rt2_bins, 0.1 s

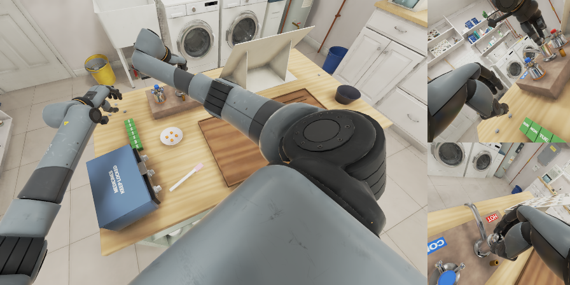R 730 -357 144, 2 2 -100, 18 -98 -2, 20, tips 16 28 123, 25 65 124, 6 64 123, -14 43 57. L 744 -78 148, 33 -33 -88, -62 63 -47, 32, tips 17 -23 124, 26 -71 125, 6 -71 124, -15 -71 121. Base. Head -40 57. Camera 104 -44 635, 42 -36 -83, -65 -76 0

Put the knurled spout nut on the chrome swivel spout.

0 128 128 128 128 127 134 236 127 121 130 128 132 129 128 132 129 128 128 128 128 128 128 128 128 128 171 128 128 128 128 128 128 128 128 128 128 128 128 128 128 128 128 128
